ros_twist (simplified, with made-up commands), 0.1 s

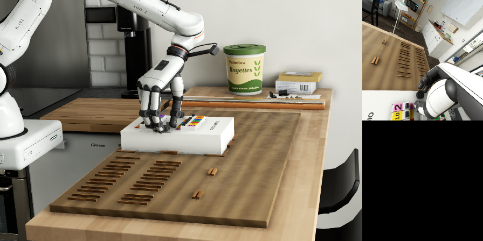R 576 37 101, 1 0 -100, -53 -85 -1, 36, tips 21 38 177, 33 95 178, 9 95 178, -14 57 93, -30 56 84. Base. Camera 1034 -1577 544, -24 94 -25, 97 24 -4

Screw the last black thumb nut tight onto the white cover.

twist: {linear: {x: -0.002, y: -0.003, z: -0.006}, angular: {x: 0.01, y: 0.09, z: 1.87}}
gripper: {position: 0.036}
thumb: {thumb_x: 0.000, thumb_y: 0.000, thumb_z: 0.000}
index: {index_x: 0.000, index_y: 0.000, index_z: 0.000}
middle: {middle_x: 0.000, middle_y: 0.000, middle_z: 0.000}
ring: {ring_x: 0.000, ring_y: -0.001, ring_z: 0.012}
little: {little_x: 0.000, little_y: 0.000, little_z: 0.000}
cmd_vel: {linear: {x: 0.000, y: 0.000}, angular: {z: 0.00}}
